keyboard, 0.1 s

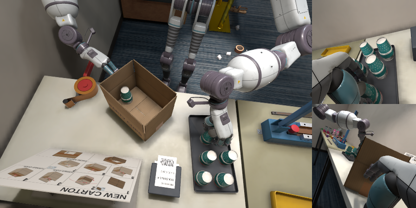R -195 707 522, 41 89 -18, 62 -42 -67, 110, tips 22 -7 153, 30 123 155, 6 124 154. L 257 694 212, -2 100 3, -53 -4 85, 41, tips 21 -28 153, 30 -89 154, 6 -89 154. Base. Camera 784, 3 89 45, 100 -3 0

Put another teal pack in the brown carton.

L> r9 x16 index 0 1 0
